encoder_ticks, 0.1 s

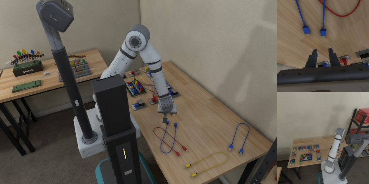R joints 126 28 137 -111 -33 21, -60 -354 80, 40 -31 -86, 54 84 -5, 31. Torso joints 497. Base. Camera -808 101 910, 76 -27 -60, -38 -92 -7
3484,2370,3610,783,1674,2287,31,497,0,0,2048

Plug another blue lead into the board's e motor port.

3482,2412,3594,780,1676,2300,31,497,0,0,2048
